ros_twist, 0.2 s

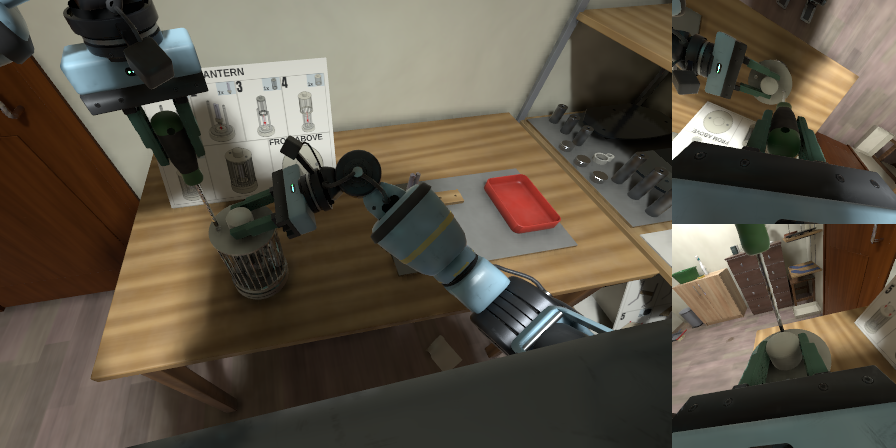R 512 75 946, 1 95 -31, 100 -2 -1, 40. L 512 111 1096, -1 0 -100, -23 97 1, 32. Base. Head -12 52. Camera 172 -16 1339, 60 -13 -79, -21 -98 0

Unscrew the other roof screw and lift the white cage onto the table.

right_twist: {linear: {x: 0.000, y: 0.000, z: 0.000}, angular: {x: 0.00, y: 0.00, z: 0.00}}
right_gripper: {position: 0.001}
left_twist: {linear: {x: 0.002, y: -0.003, z: -0.013}, angular: {x: 0.00, y: 0.03, z: -1.51}}
left_gripper: {position: 0.000}
cmd_vel: {linear: {x: 0.000, y: 0.000}, angular: {z: 0.00}}
head: {pan: 0.00, tilt: 0.00}
